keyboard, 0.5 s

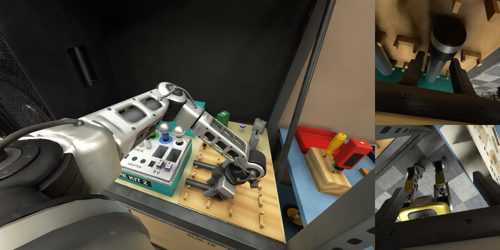R 276 177 -17, 0 100 0, 73 0 -68, 110. L 77 493 296, -50 85 18, -34 0 -94, 42. Base. Head 43 35. Camera 1344, 0 58 81, 100 0 0

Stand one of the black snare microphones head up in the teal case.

L> r3 x42
